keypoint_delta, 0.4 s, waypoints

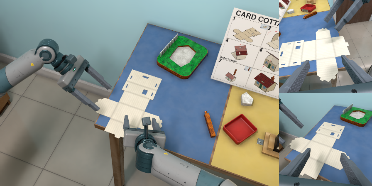R 29 1018 577, -8 60 80, 99 15 -2, 88. L -115 1026 683, 69 67 -27, -36 0 -93, 94. Base. Camera 1094, 2 82 56, 100 -3 0

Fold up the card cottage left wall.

R505501503492499494491500504 L499540501501498504498499495
